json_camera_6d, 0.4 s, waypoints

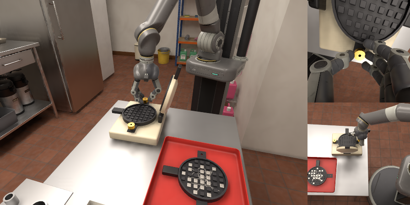R -38 -24 846, -4 86 51, -100 -5 0, 23, tips 0 -22 175, 30 18 177, 0 24 179, -30 19 177. Base. Camera 497, 0 -86 -51
{"arm": {"position": [-0.038, -0.024, 0.846], "rotation": [-0.024, 0.512, -0.859, -0.999, -0.050, -0.002], "gripper": 0.023, "thumb": [0.000, -0.022, 0.175], "index": [0.030, 0.018, 0.177], "middle": [0.000, 0.024, 0.179], "ring": [-0.030, 0.019, 0.177]}, "base": [0.000, 0.000, 0.000]}

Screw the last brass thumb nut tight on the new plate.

{"arm": {"position": [-0.038, -0.023, 0.844], "rotation": [-0.767, 0.333, -0.549, -0.641, -0.436, 0.632], "gripper": 0.007, "thumb": [0.000, -0.018, 0.174], "index": [0.030, 0.017, 0.177], "middle": [0.000, 0.015, 0.176], "ring": [-0.030, 0.018, 0.177]}, "base": [0.001, 0.000, 0.000]}
